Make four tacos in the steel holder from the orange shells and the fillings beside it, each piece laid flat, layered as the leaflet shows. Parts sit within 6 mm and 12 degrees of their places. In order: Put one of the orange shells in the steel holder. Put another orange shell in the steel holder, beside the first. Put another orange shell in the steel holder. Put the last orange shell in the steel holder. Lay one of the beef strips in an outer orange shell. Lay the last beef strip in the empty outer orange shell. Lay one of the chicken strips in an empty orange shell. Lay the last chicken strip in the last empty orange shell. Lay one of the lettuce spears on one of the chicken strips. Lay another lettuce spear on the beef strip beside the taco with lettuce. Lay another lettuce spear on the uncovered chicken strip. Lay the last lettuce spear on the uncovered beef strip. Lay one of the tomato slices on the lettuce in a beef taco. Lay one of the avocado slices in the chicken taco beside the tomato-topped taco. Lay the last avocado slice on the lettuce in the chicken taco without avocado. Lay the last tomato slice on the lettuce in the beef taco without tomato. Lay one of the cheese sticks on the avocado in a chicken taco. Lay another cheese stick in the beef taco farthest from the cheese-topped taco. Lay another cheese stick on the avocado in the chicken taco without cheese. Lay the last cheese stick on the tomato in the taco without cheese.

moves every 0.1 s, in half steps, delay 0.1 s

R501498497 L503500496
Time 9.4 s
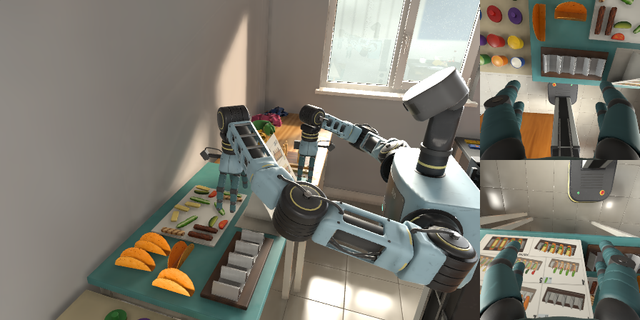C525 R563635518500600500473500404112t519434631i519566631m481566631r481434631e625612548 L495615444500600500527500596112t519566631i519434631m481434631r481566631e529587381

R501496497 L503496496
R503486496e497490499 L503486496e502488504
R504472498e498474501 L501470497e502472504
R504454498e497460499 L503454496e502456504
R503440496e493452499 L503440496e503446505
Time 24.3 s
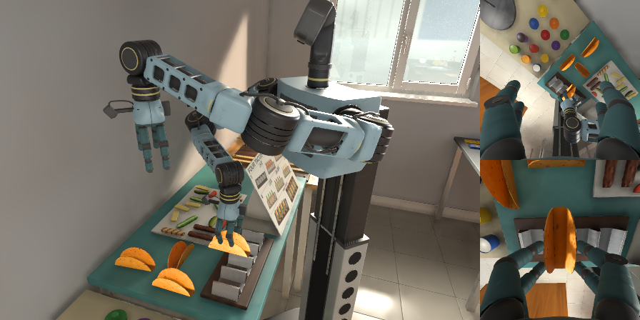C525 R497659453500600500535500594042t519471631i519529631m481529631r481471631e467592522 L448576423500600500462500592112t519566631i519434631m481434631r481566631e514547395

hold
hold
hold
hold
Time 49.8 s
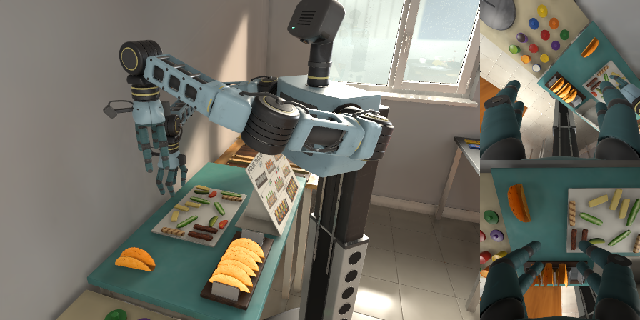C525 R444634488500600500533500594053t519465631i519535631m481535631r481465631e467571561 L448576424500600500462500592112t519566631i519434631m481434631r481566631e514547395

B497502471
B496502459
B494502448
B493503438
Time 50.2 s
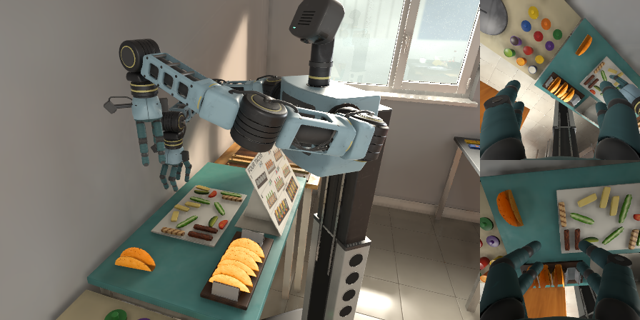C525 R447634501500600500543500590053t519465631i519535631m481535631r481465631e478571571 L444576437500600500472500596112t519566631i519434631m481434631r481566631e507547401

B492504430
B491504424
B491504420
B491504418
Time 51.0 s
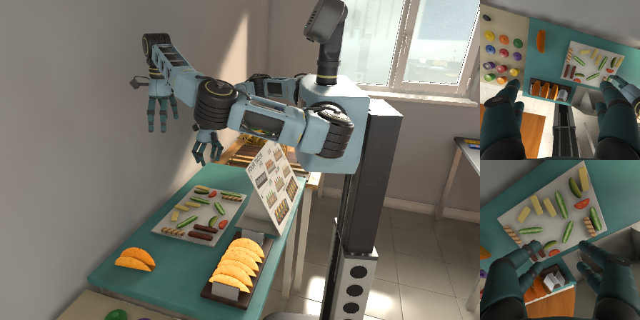C525 R473634550500600499578500563053t519465631i519535631m481535631r481465631e531571600 L443576493500600500516500599112t519566631i519434631m481434631r481566631e485547434

B493503439
B494503449
B496502460
B497502473
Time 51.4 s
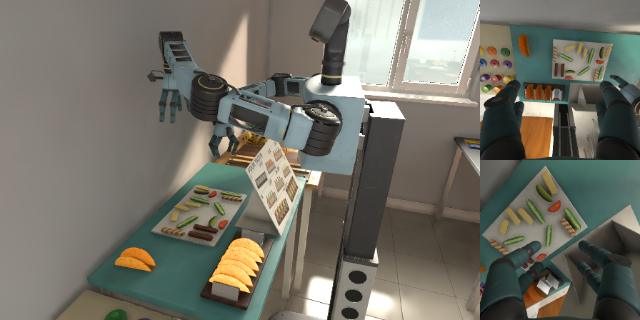C525 R487634563500600499586500551053t519465631i519535631m481535631r481465631e551571604 L449576512500600500531500595112t519566631i519434631m481434631r481566631e480547447

B498501486
B503504496
B512513500
B521525500
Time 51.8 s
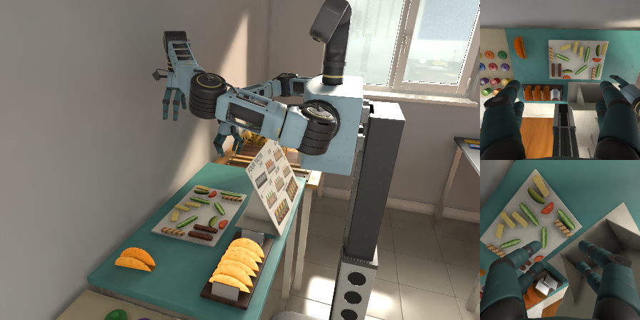C525 R488634564500600499587501548053t519465631i519535631m481535631r481465631e552571603 L449575514500600499533501594112t519566631i519434631m481434631r481566631e478547448

B525530500
B522526501
B513515501
hold
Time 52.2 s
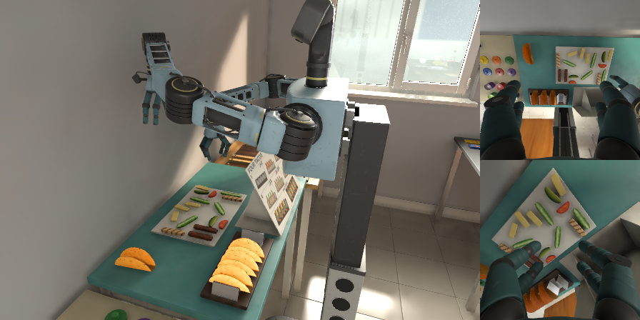C525 R473634555501600500587499549053t519465631i519535631m481535631r481465631e541571596 L433577504501600500533499595112t519566631i519434631m481434631r481566631e466547441

hold
hold
hold
hold
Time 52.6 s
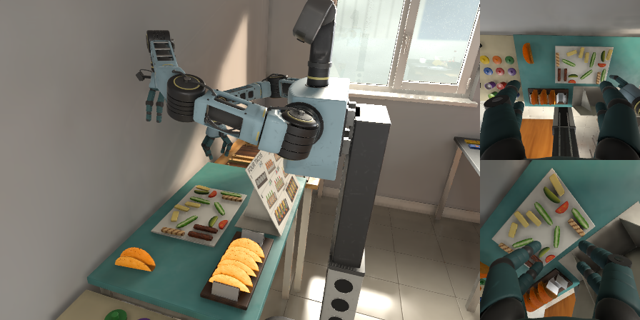C525 R478634558499600499588501548053t519465631i519535631m481535631r481465631e542571597 L438575508499600499533501594112t519566631i519434631m481434631r481566631e467547441

hold
hold
hold
hold
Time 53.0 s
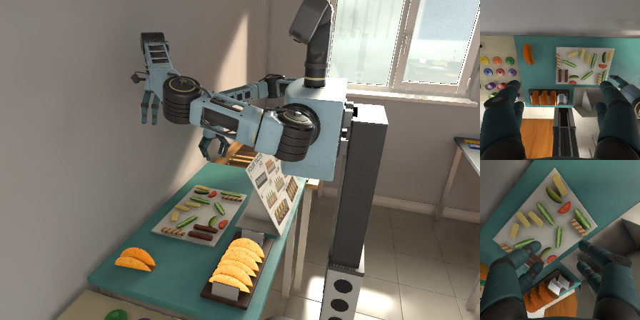C525 R475634557500600500587500549053t519465631i519535631m481535631r481465631e541571597 L435576506500600500533500594112t519566631i519434631m481434631r481566631e466547441

hold
hold
hold
hold
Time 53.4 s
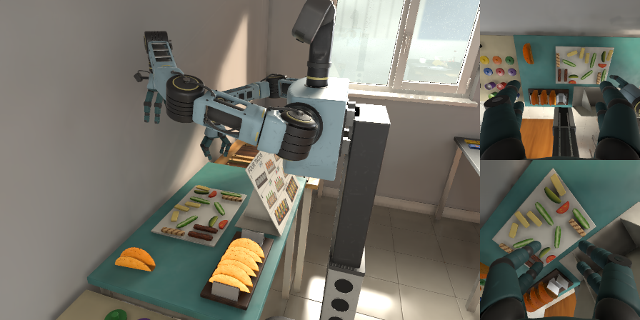C525 R476634557500600499587500548053t519465631i519535631m481535631r481465631e541571597 L436576507500600500533500594112t519566631i519434631m481434631r481566631e467547441

R501502497 L503502495
R504512499e497514499 L505512496e501514504
R504526499e497530499 L506526498e501530504
R503538497e497542499 L503538497e502540506
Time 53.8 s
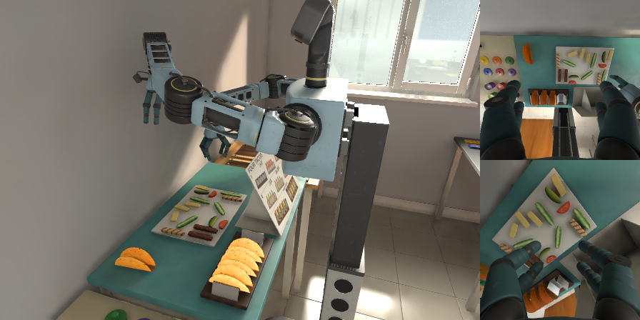C525 R476636557500600499587500548053t519465631i519535631m481535631r481465631e541573597 L436577507500600500533500594112t519566631i519434631m481434631r481566631e466549441

R501536497e497540499 L501536497e502538506
hold
hold
hold
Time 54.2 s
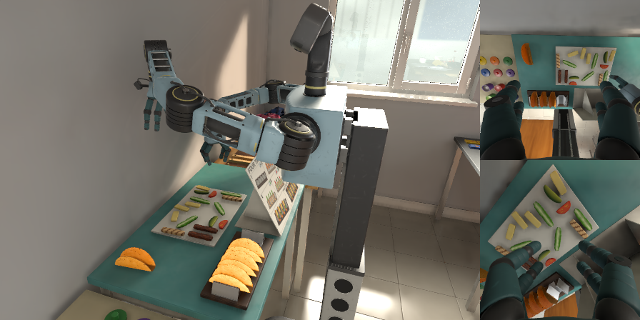C525 R476640557500600499587500548053t519465631i519535631m481535631r481465631e541577597 L436582507500600500533500594112t519566631i519434631m481434631r481566631e467553441

hold
hold
hold
L501504496t500499500i500501500m500501500r500499500
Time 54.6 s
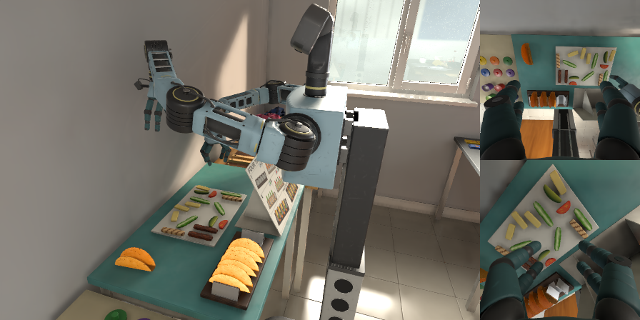C525 R476640557500600499587500548053t519465631i519535631m481535631r481465631e541578597 L436582507500600500533500594112t519566631i519434631m481434631r481566631e467553441

L501514491500494500500t500488500i500512500m500512500r500488500
L499530484500488500500t500488500r500488500e494504477
L497560472500476500500t500489500i500511500m500511500r500489500e489506455
L494590458500466500500t500489500i500511500m500511500r500489500e485518436
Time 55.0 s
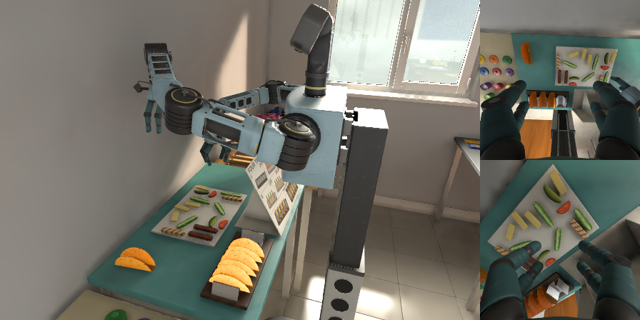C525 R476640557500600499587500548053t519465631i519535631m481535631r481465631e541578597 L436586505500600500528500596092t519554631i519445631m481445631r481555631e466554438

L493614448500456500500t500489500i500511500m500511500r500489500
L490628440502450499500t500489500i500511500m500511500r500489500
L490632438502448499500t500490500i500511500m500511500r500489500
L490636438502450499500t500496500i500504500m500504500r500496500
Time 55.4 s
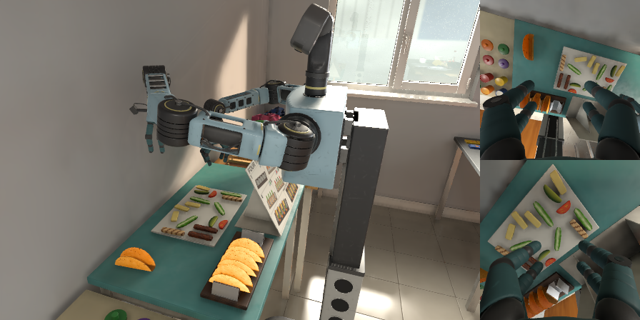C525 R476640557500600499587500548053t519465631i519535631m481535631r481465631e541578597 L434605497500600500503500600066t519540631i519458631m481458631r481542631e463560427

L485636437500456500500t500497500i500504500m500504500r500496500
L483634436500466500500t500497499i500504499m500504499r500496499
L475632432t500487498i500519497m500519497r500481497
L468630431500492500500t500496499i500506499m500506499r500494499
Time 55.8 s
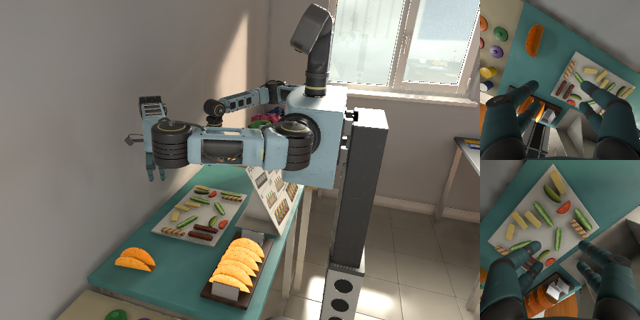C525 R476640557500600499587500548053t519465631i519535631m481535631r481465631e541578597 L431626488500600500483500599052t519534631i519466631m481466631r481534631e462570417

L459628427500508500500t500503500i500498500m500498500r500502500
L452624426500522500500t500507501i500492501m500492501r500508501
L446620423500534500500
L445614424501544502500
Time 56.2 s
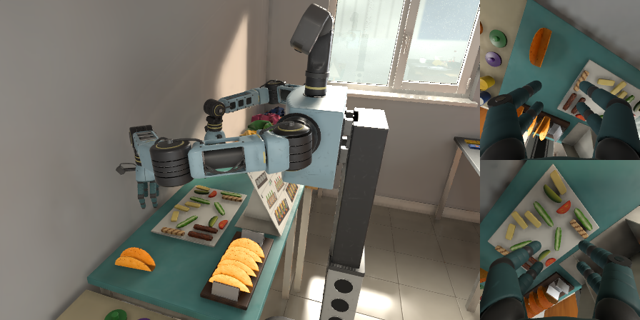C525 R476640557500600499587500548053t519465631i519535631m481535631r481465631e541578597 L424646477501600500490500600056t519537631i519464631m481464631r481536631e463578412

L443610424501548502500
L445602430501548502500
L455582443501540502500
L467560458501530502500
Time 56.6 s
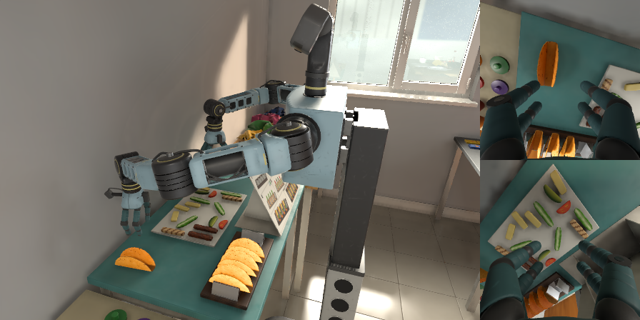C525 R476640557500600500587500548053t519465631i519535631m481535631r481465631e541578597 L415662466501600500514500599058t519537631i519463631m481463631r481537631e464585412

L481534475501520504500
hold
hold
hold
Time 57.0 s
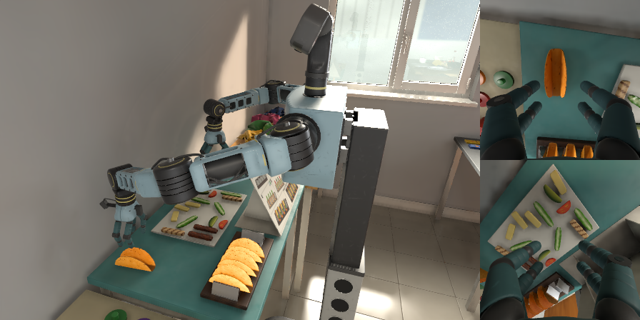C525 R476640557500600500587500548053t519465631i519535631m481535631r481465631e541578597 L412667463500600500523500597058t519537631i519463631m481463631r481537631e465587412

hold
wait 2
L504496501
hold
hold
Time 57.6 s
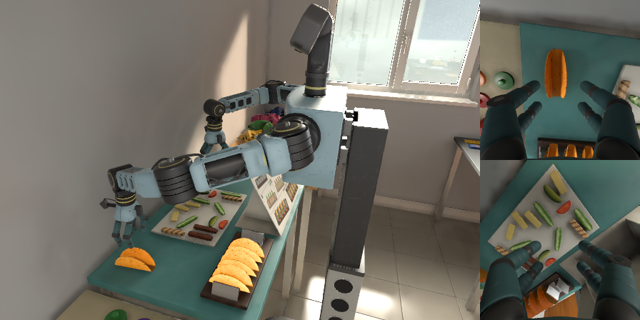C525 R476640557500600499587500548053t519465631i519535631m481535631r481465631e541578597 L412667463500600500523500597058t519537631i519463631m481463631r481537631e465587412

hold
hold
L502512493t500502500i500498500m500498500r500502500
L501528489500498500500
L499554485t500501500
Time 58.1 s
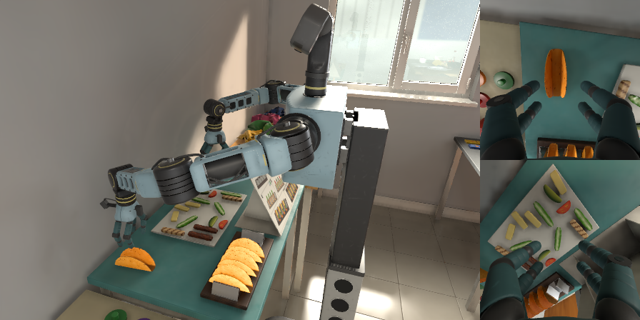C525 R476640557500600499587500548053t519465631i519535631m481535631r481465631e541578597 L412668462500600500523500597060t519538631i519462631m481462631r481538631e465587412

L499570485
L501570489
L503558495
L501536497
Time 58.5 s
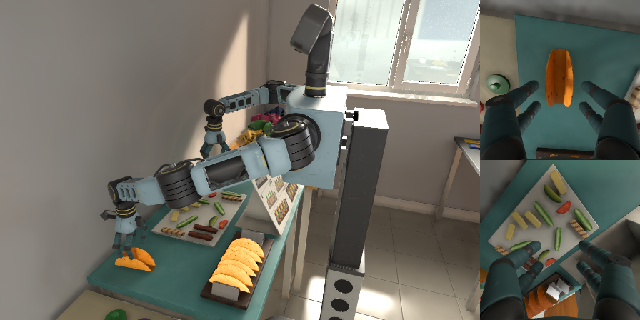C525 R476640557500600500587500548053t519465631i519535631m481535631r481465631e541578597 L412678461500600500522500598061t519538631i519462631m481462631r481538631e466592415

hold
hold
hold
hold
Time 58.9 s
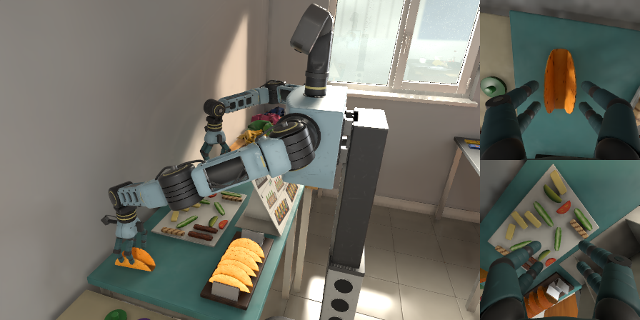C525 R476640557500600500587500548053t519465631i519535631m481535631r481465631e541578597 L412681461500600500522500598061t519538631i519462631m481462631r481538631e466594416

Lt500495500i500505500m500505500r500495500
hold
Lt500495500i500505500m500505500r500495500
Lt500495500i500505500m500505500r500495500
Lt500495500i500505500m500505500r500495500
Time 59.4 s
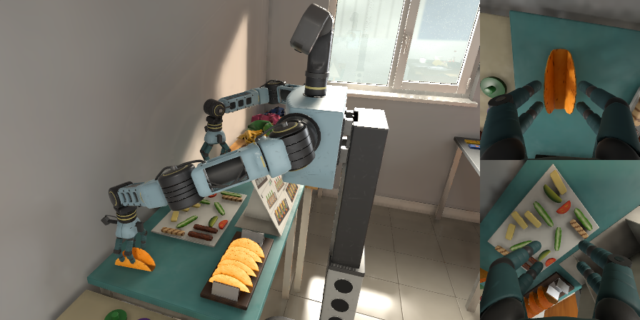C525 R476640557500600499587500548053t519465631i519535631m481535631r481465631e541578597 L412681461500600500522500598049t519532631i519467631m481467631r481533631e466594416

Lt500495500i500505500m500505500r500495500
Lt500495500i500505500m500505500r500495500
Lt500499500i500501500m500501500r500499500
Lt500496499i500507499m500506499r500494499
Lt500495498i500509498m500509498r500492498
L504496499
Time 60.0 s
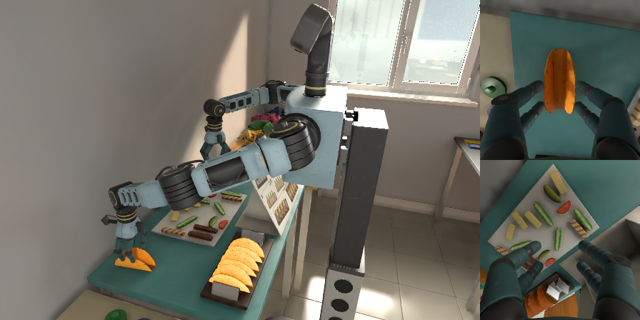C525 R476640557500600500587500548053t519465631i519535631m481535631r481465631e541578597 L412681461500600500522500598043t519529631i519469631m481470631r481530631e466594416

L504484499t500495499
L504466499
L502432499m500507499r500493499
L506402500
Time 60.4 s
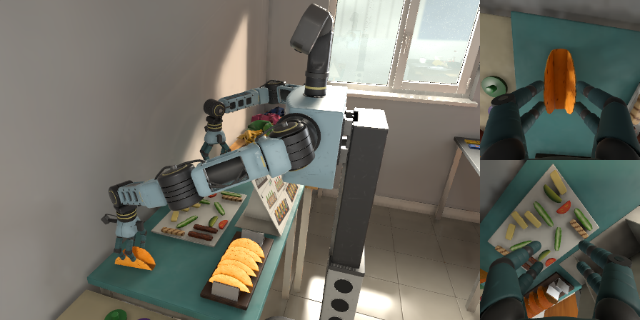C525 R476640557500600499587500548053t519465631i519535631m481535631r481465631e541578597 L412678461500600500522500597043t519529631i519470631m481470631r481529631e466592414

L525386504
L551388508499502498500
L588418517499504498500
L618452523
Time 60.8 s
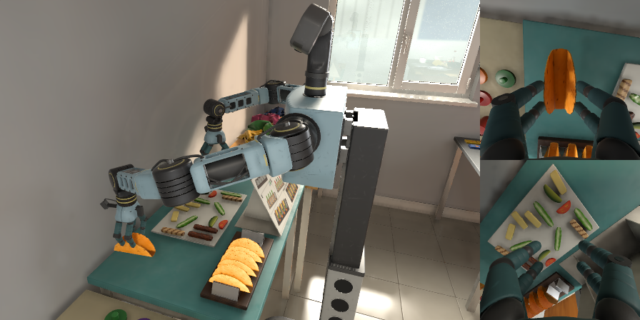C525 R476640557500600499587500548053t519465631i519535631m481535631r481465631e541578597 L416662462499600501523500597043t519529631i519470631m481470631r481529631e466584405

L638482527499506498500
L648496530
L650500532499506498500
L652500531499506498500
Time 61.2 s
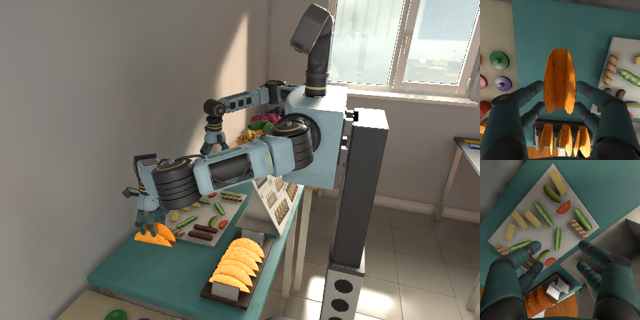C525 R476640557500600499587500548053t519465631i519535631m481535631r481465631e541578597 L436658466499600500525500597043t519529631i519470631m481470631r481529631e468583398

L652500531
L652500531499506496500
L650500532
L650502532501506497500
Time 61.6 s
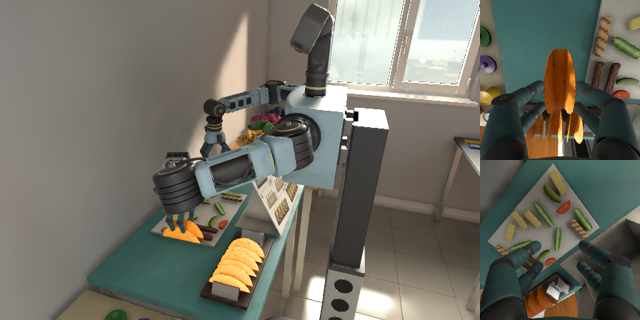C525 R476640557500600499587500548053t519465631i519535631m481535631r481465631e541578597 L459658471499600500528500596043t519529631i519470631m481470631r481529631e468584398

L652502531501506497500e491518537
L652502531501506497500
L650500532499506498500
L648500530499506498500
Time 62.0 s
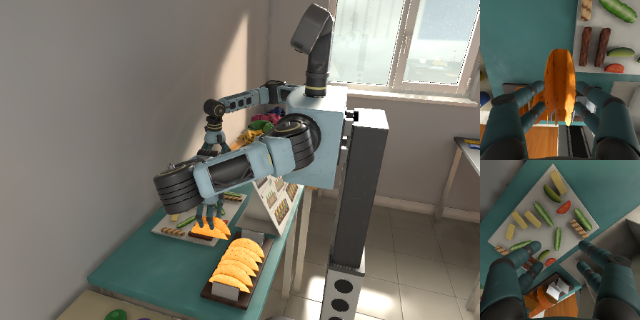C525 R476640557500600500587500548053t519465631i519535631m481535631r481465631e541578597 L481658476499600500531500595043t519529631i519470631m481470631r481529631e467588404

L646500531
L636500528501504497500
L613500521499504498500
L582498517
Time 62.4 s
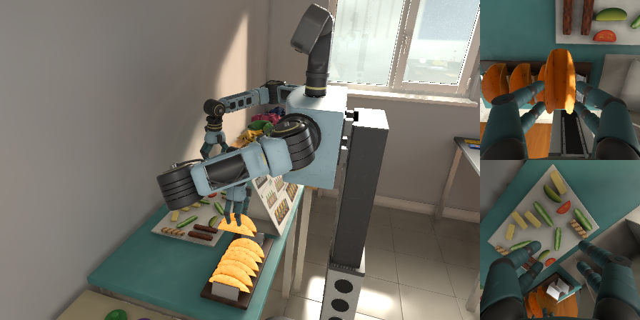C525 R476640557500600500587500548053t519465631i519535631m481535631r481465631e541578597 L503659481500600500533500594043t519529631i519470631m481470631r481529631e466594417

L549498509
L524500502502502499500
L510500499
hold
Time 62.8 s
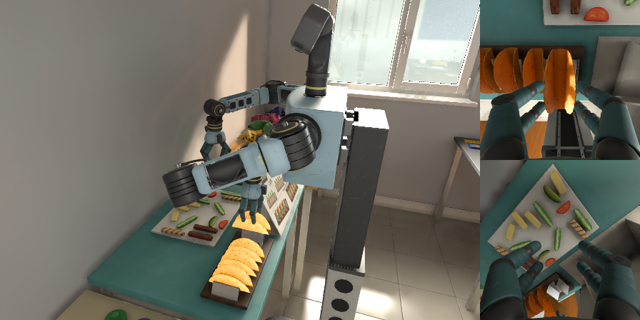C525 R476640557500600499587500548053t519465631i519535631m481535631r481465631e541578597 L511659483500600500534500594043t519529631i519470631m481470631r481529631e467596422

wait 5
L501500497
hold
hold
L501514497
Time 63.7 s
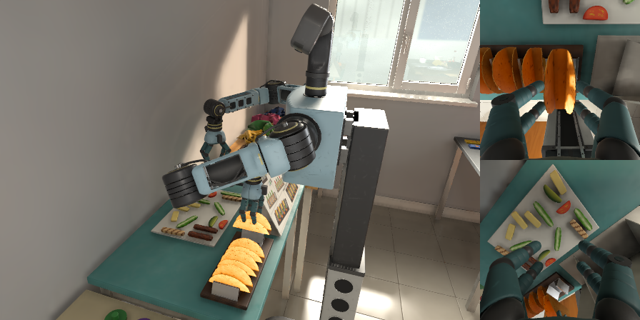C525 R476640557500600499587500548053t519465631i519535631m481535631r481465631e541578597 L511659483500600500535500594043t519529631i519470631m481470631r481529631e467596421

L504530499500502500500
L504554499500504500500
L504568499
L504574499500504500500
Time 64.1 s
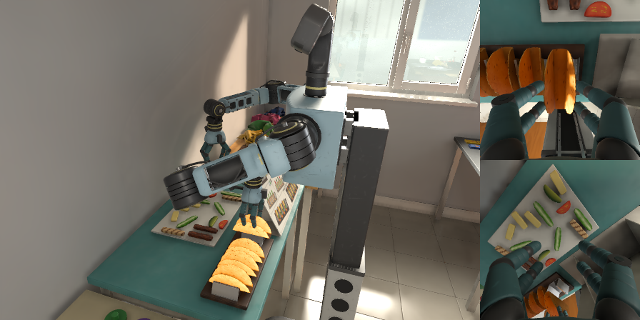C525 R476640557500600499587500548053t519465631i519535631m481535631r481465631e541578597 L512665483500600500536500593043t519529631i519470631m481470631r481529631e468599422

L504570499
L504558499
L501544497
L501528497
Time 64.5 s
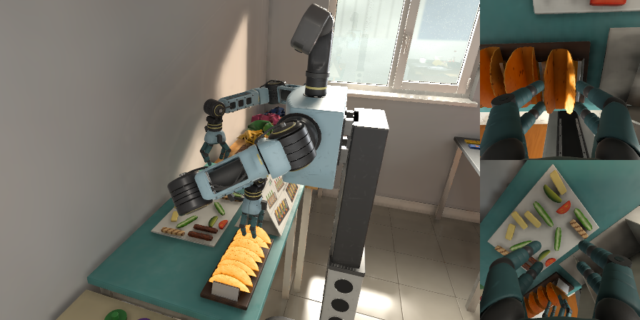C525 R476640557500600499587500548053t519465631i519535631m481535631r481465631e541578597 L512675483500600500537500593043t519529631i519470631m481470631r481529631e470603422

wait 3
Lt500497500i500506499m500506499r500495499
Lt500499500i500502500m500502500r500498500
Lt500501500i500499500m500499500r500501500
Lt500503500i500497500m500497500r500503500
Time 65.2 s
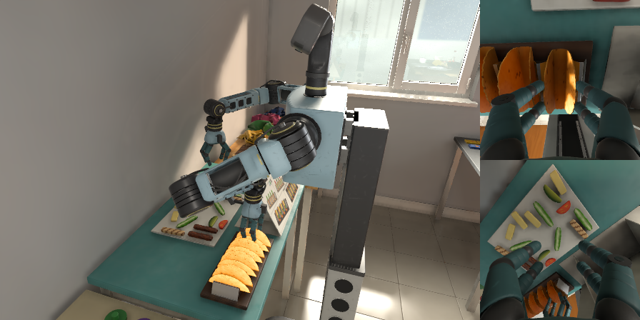C525 R476640557500600499587500548053t519465631i519535631m481535631r481465631e541578597 L512677483500600500537500593044t519530631i519470631m481470631r481530631e470603422

Lt500504500i500496500m500495500r500504500
Lm500496500
Lr500503500
Lt500502500
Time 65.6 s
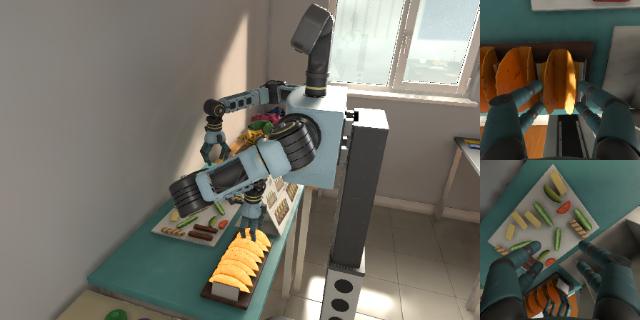C525 R476640557500600499587500548053t519465631i519535631m481535631r481465631e541578597 L512677483500600500537500593051t519534631i519466631m481466631r481533631e470603422

L501496497i500499500
L501482497
L501460497
L502424499
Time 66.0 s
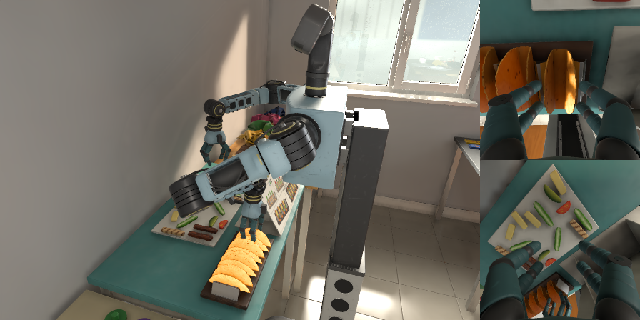C525 R476640557500600499587500548053t519465631i519535631m481535631r481465631e541578597 L512676483500600500537500593053t519535631i519465631m481465631r481535631e470602422

L502396499
L502396499
L501414497
L501446497
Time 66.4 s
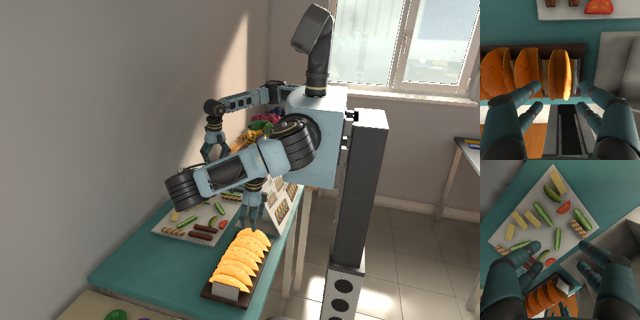C525 R476640557500600499587500548053t519465631i519535631m481535631r481465631e541578597 L512662483500600501537499593054t519535631i519465631m481465631r481535631e467597422

hold
hold
hold
hold
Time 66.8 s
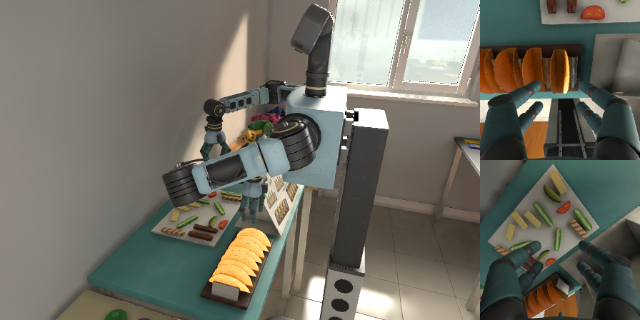C525 R476640557500600499587500548053t519465631i519535631m481535631r481465631e541578597 L512657483500600500537500593054t519535631i519465631m481465631r481535631e467596422

hold
R501484497
R501466497
R501430497
R502400499
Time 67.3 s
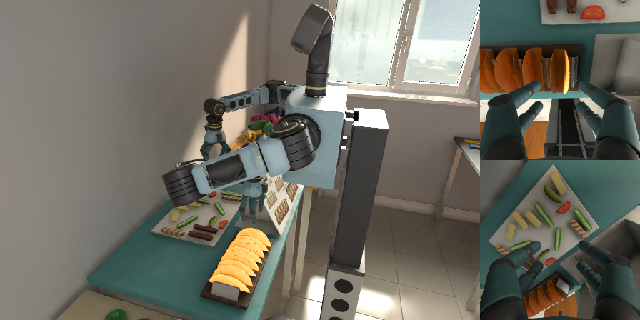C525 R476638557500600499587500548053t519465631i519535631m481535631r481465631e541576597 L512657483500600500537500593054t519535631i519465631m481465631r481535631e467596422

R502376499
R502370499
R502390499
R502418499
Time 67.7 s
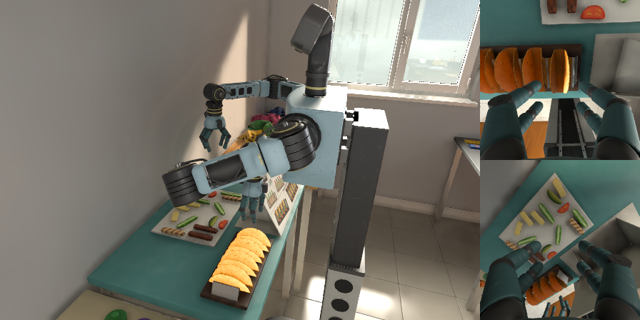C525 R476620557499600500587501549053t519465631i519535631m481535631r481465631e541570597 L512657483500600500537500593054t519535631i519465631m481465631r481535631e467596422

R502450499
hold
hold
hold
